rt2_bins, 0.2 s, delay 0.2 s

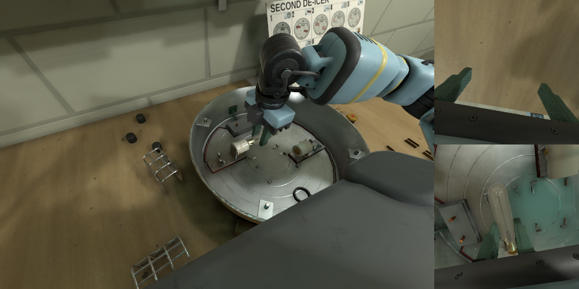R 425 -272 48, 0 0 -100, -100 -6 0, 24. L 342 412 149, 0 -1 -100, 0 -100 1, 110. Base. Head -26 52. Camera 193 -33 413, 56 -27 -78, -43 -90 0

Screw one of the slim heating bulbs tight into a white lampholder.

0 127 132 128 128 128 128 210 128 128 128 128 128 128 0 128 128 128 128 128
